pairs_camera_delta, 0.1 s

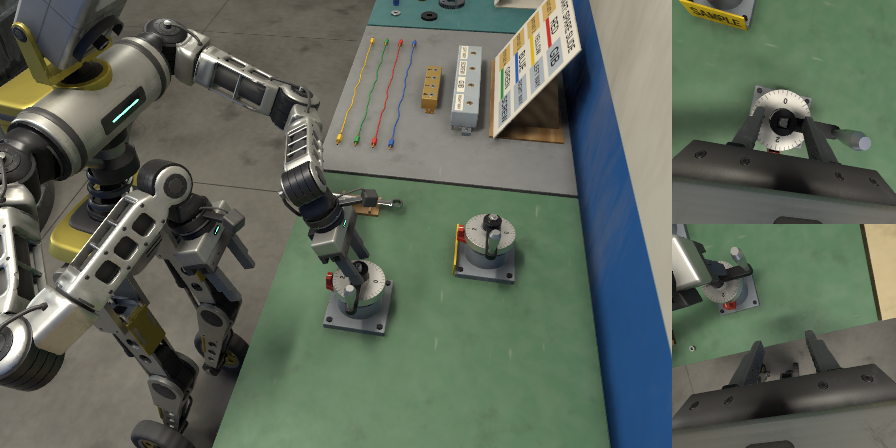R -157 87 922, 41 70 58, -23 70 -68, 58. L 43 77 1046, 46 68 56, -20 70 -69, 54. Base. Camera 1780, -4 -70 -71

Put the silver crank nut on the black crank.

R: position x=+0 y=+0 z=+0 | L: position x=-3 y=-17 z=-9 rotation rx=-0.2 ry=-0.1 rz=+0.8 | base forward=+0 left=+0 turn_left=+0.0
